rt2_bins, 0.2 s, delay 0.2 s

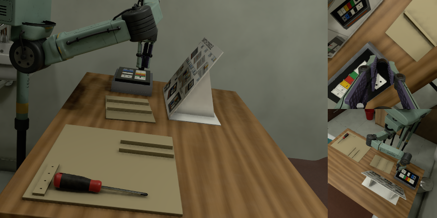R 470 406 140, 0 -2 -100, -43 -90 1, 22. Base. Camera 939 -1144 454, -21 93 -29, 96 26 14

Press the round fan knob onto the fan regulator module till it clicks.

0 123 144 117 128 128 128 230 128 128 128
